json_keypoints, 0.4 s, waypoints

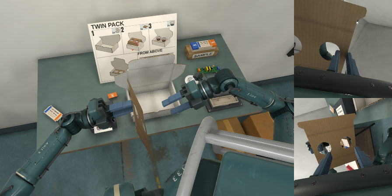R 360 -9 269, -3 85 -52, -16 -52 -84, 62. L 370 134 319, -3 -96 26, 22 25 94, 19. Base. Camera 67 185 930, 46 -16 -87, -24 -97 5
{"right": {"points": [363.7, -111.0, 331.4, 366.7, 12.5, 303.2, 353.7, -29.7, 234.7]}, "left": {"points": [373.4, 250.0, 287.7, 374.3, 139.0, 337.1, 365.8, 129.5, 300.8]}, "base": [0.0, 0.0, 0.000]}

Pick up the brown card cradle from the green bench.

{"right": {"points": [380.5, -114.9, 262.6, 389.4, 11.4, 267.3, 372.7, -10.9, 190.6]}, "left": {"points": [393.9, 197.6, 261.2, 393.7, 84.4, 302.4, 389.3, 79.4, 283.5]}, "base": [0.4, 0.0, 0.000]}
